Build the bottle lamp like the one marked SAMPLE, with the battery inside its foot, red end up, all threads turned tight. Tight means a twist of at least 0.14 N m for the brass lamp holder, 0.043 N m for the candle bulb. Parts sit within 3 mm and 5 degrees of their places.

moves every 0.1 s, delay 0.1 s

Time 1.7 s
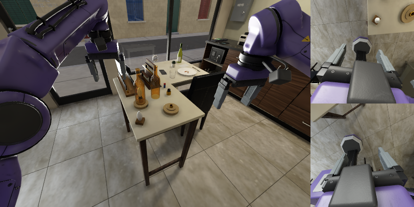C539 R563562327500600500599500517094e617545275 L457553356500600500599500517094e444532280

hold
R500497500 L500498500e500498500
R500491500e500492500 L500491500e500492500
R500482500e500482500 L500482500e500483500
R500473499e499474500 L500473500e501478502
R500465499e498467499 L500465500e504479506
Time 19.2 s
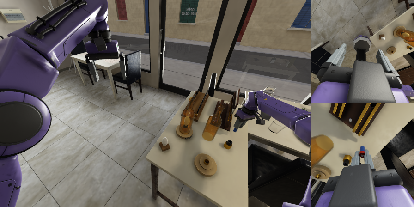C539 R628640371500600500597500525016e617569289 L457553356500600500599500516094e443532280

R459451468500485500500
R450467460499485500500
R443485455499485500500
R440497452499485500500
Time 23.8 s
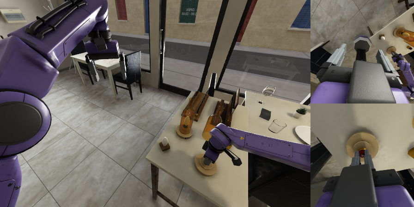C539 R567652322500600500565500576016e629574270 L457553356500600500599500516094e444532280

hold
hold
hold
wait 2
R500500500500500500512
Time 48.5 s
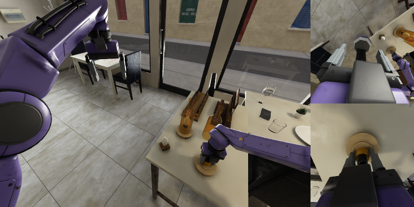C539 R567654323500600500400500508047e628576271 L457553356500600500599500516094e444532280

R500500500500425500500
R500500500500425500500
R500500499500426500500
R499499500500426500500
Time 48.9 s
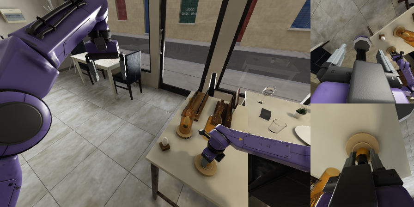C539 R567654322501600500424500435047e628575271 L457553356500600500599500516094e444532280

R500500500500425500500
R500500500499425500500
R500500500499425500500
R500500500499425500500
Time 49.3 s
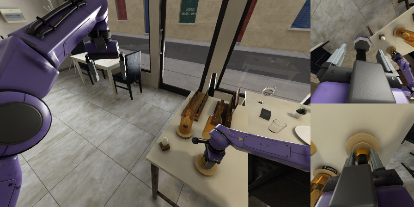C539 R567654322500600500492500400047e628575271 L457553356500600500599500516094e444532280

R500499500500425500500
R500500500500425500500e501502500
R500500499500426500500
R500500499500426500500
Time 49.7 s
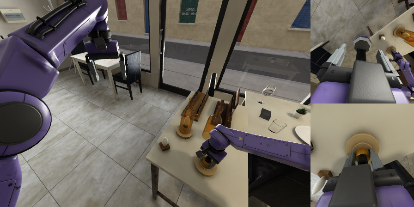C539 R567654322500600500565500424047e628574271 L457553356500600500599500516094e444532280

R500500500500426500500
R500500500499429500500
R500500500499447500500
R500500500500472500460
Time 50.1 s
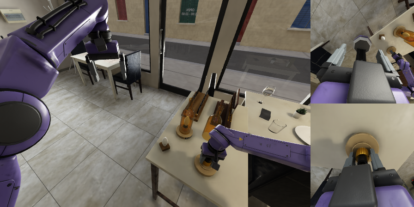C539 R567654322500600500600500490047e628575271 L457553356500600500599500516094e443532280

R500499500500508500460
R500500500500538500463
R500500500500560500500
R500500500500570500500
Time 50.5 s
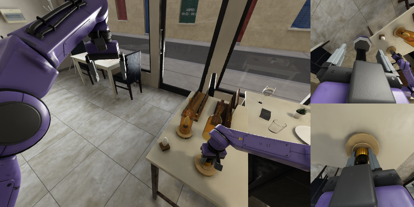C539 R567654322500600500599500485037e628574271 L457553356500600500599500516094e443532279

R500500500500573500500
R500500500500574500500
R500500500501575500500
R500500500501575500500
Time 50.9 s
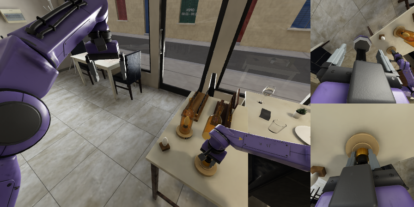C539 R567654322500600500562500421037e628575271 L457553356500600500599500516094e443532280

R499500500500575499500
R499500500500575499500
R499500500500575499500
R499500500500575499500
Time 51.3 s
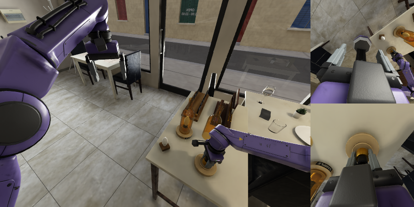C539 R567654322500600500487500401037e628575271 L456553356500600500599500516094e443532280

R500500500500575499500
R500500500500574499500
R500500501500574499500
R500500501500575499500
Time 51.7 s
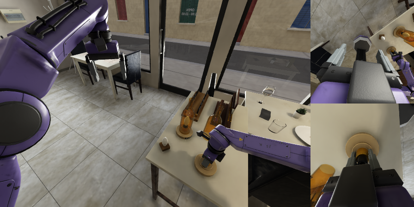C539 R567654322500600500421500439037e629576270 L457553356500600500599500516094e443532280

R500500501500575499500
R500500501500575499500
R500500501500575499500
R500500501500575499500
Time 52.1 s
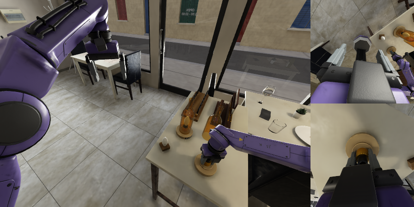C539 R567654322500600500401500512037e629576271 L457553356500600500599500516094e443532280

R500500500500575499500
R500500500500575499500
R500500500500575499500
R500500500500575500500
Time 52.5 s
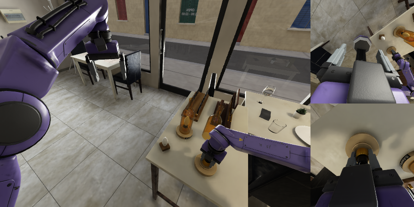C539 R567654322500600500439500579037e629576270 L457553356500600500599500516094e443532280

R500500500500575500500
R500500500500575500500
R500500500500574500500
R500500500500571500500
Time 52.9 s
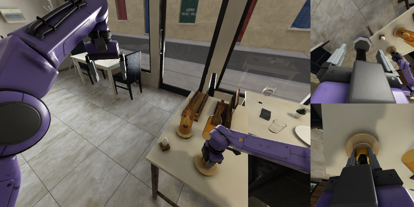C539 R567655322500600500513500599037e629577270 L457553356500600500599500516094e443532279

R500500500500553500500
hold
hold
hold
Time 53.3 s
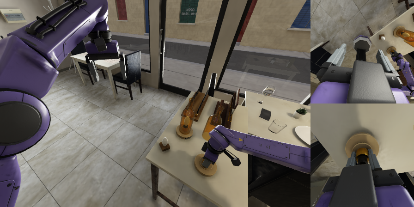C539 R567655322500600500562500578037e629577270 L457553356500600500599500516094e443532280

hold
hold
R500500499500478500510
R500500499500456500500
R500499500500436500500
